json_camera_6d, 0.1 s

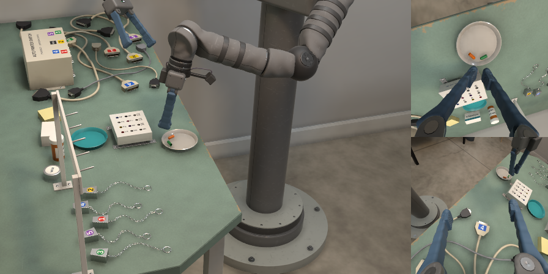R -208 -296 2152, 50 86 -12, -45 13 -88, 124. L -114 -41 1933, -25 90 36, -8 35 -93, 11. Camera 1128, 3 -82 -57
{"right": {"position": [-0.208, -0.296, 2.152], "rotation": [0.740, -0.494, -0.456, -0.453, 0.135, -0.881], "gripper": 0.124}, "left": {"position": [-0.114, -0.041, 1.933], "rotation": [0.965, 0.261, 0.019, -0.078, 0.354, -0.932], "gripper": 0.011}}

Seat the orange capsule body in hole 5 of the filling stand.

{"right": {"position": [-0.208, -0.296, 2.152], "rotation": [0.740, -0.494, -0.457, -0.454, 0.135, -0.881], "gripper": 0.124}, "left": {"position": [-0.093, -0.040, 1.943], "rotation": [0.932, -0.154, 0.327, 0.358, 0.518, -0.777], "gripper": 0.011}}
